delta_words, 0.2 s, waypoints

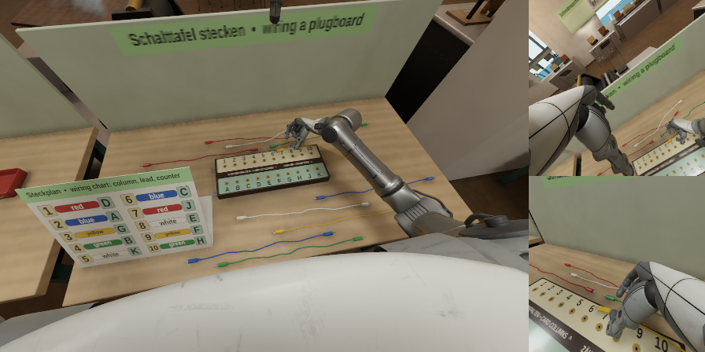R 97 606 517, -53 82 -19, -33 0 94, 14, tips 16 29 123, 18 72 124, 7 47 80, -11 43 71. L 13 137 440, 0 100 0, 18 0 -98, 73, tips 9 10 133, 16 -112 134, 6 -47 80, -11 -44 71. Base. Head -10 59. Camera 1498, 0 86 51, 100 0 0

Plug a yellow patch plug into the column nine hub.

R left 2 down 7 near 1 tipaway 0 close 1t500500500i500500500m500500500r500500500 L left 1 tipaway 0 open 1t500500500i500500501m500499500r500500500 B500500500
